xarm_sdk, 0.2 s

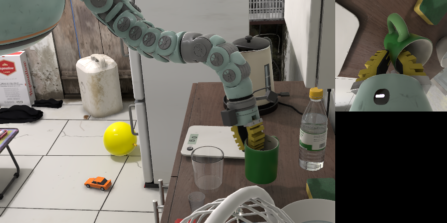R 398 -456 99, -2 -30 -95, -4 -95 30, 3. Camera -311 -1136 687, 51 74 -44, 80 -60 -7
arm.set_servo_cartesian([398.3, -455.9, 99.0, 162.4, 0.4, -2.8])
arm.set_gripper_position(27)

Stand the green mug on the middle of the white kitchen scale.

arm.set_servo_cartesian([407.1, -431.2, 116.5, 162.2, 0.4, 1.3])
arm.set_gripper_position(2)
